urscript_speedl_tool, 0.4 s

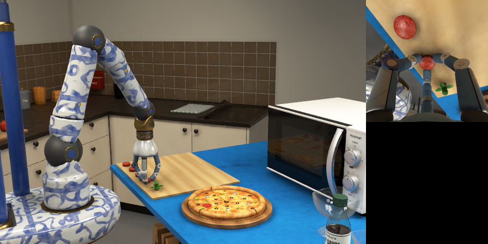R -144 555 1523, -1 100 1, 85 1 -52, 27, tips 0 -21 147, 18 11 147, -19 11 147. Base. Camera 579, 0 22 97, 100 2 0

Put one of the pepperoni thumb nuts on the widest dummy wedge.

speedl(in_tool([0.000, 0.000, -0.009, 0.00, 0.00, 0.00]), a=5)
rq_move(235)
set_thumb([0.000, 0.002, -0.001])
set_index([-0.003, 0.000, -0.001])
set_middle([0.003, -0.003, -0.001])
set_base([0.000, 0.000, 0.000])
